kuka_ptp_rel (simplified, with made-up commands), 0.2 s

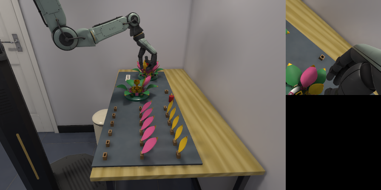R joints 9 6 100 -15 -86 25, 554 -105 203, -21 7 -98, 78 -59 -21, 17, tips 19 38 149, 31 74 150, 8 74 150, -13 49 79. Torso joints 840. Base. Camera -52 -815 509, 56 68 -47, 77 -64 0

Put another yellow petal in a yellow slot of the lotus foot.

PTP_REL {A1 0.63, A2 0.14, A3 -0.30, A4 0.23, A5 0.29, A6 -0.55}
GRIP(17.1)
